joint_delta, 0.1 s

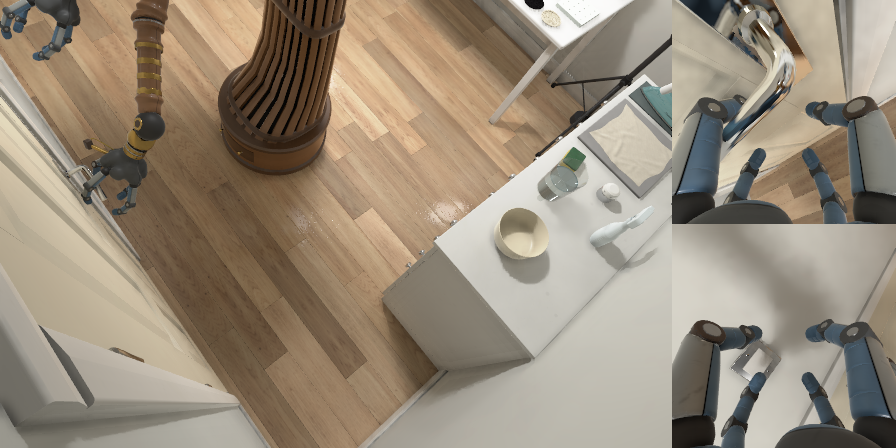R joints 23 95 -107 100 33 -69 7, 876 -3 1167, 82 0 -58, 0 100 0, 90, tips 0 -55 179, 54 0 178, 0 54 178, -54 0 178. L joints -25 76 113 74 -30 -45 9, 945 389 926, 71 5 -70, 8 -100 0, 90, tips 0 55 179, 56 0 179, 0 -55 179, -55 0 179. Torso joints 453. Camera 927 1149 2245, -35 -20 -92, -77 62 16

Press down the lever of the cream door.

R500500500499500500500499t500500499i500500500m500500500r500500500 L512497514485506483511500t500500500i498500501m500500501r500500501
